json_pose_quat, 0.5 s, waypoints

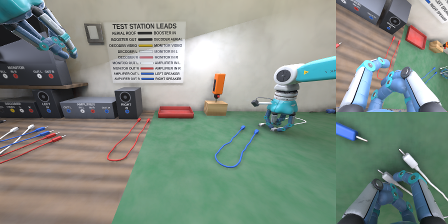R 591 -453 834, 3 -10 -99, 37 -92 10, 0, tips 0 14 100, 12 0 122, 0 -15 77, -12 0 122. L 472 244 1099, 62 -22 -75, 70 -26 66, 0, tips 0 -15 99, 15 0 123, 0 15 77, -15 0 123. Base. Head 0 20. Camera 170 0 1059, 94 0 -35, 0 -100 0
{"right": {"position": [0.591, -0.453, 0.834], "rotation": [0.052, 0.981, 0.188, 0.006], "gripper": 0.000, "thumb": [0.000, 0.014, 0.100], "index": [0.012, 0.000, 0.122], "middle": [0.000, -0.015, 0.077], "ring": [-0.012, 0.000, 0.122]}, "left": {"position": [0.472, 0.244, 1.099], "rotation": [0.289, 0.767, 0.535, 0.204], "gripper": 0.000, "thumb": [0.000, -0.015, 0.099], "index": [0.015, 0.000, 0.123], "middle": [0.000, 0.015, 0.077], "ring": [-0.015, 0.000, 0.123]}, "base": [0.000, 0.000, 0.000], "head": [0.002, 0.352]}

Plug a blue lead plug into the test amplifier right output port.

{"right": {"position": [0.591, -0.453, 0.849], "thumb": [0.000, 0.024, 0.085], "index": [-0.007, 0.000, 0.111], "middle": [0.000, -0.017, 0.080], "ring": [0.007, 0.000, 0.111]}, "left": {"thumb": [0.000, -0.023, 0.085], "middle": [0.000, 0.017, 0.079]}}
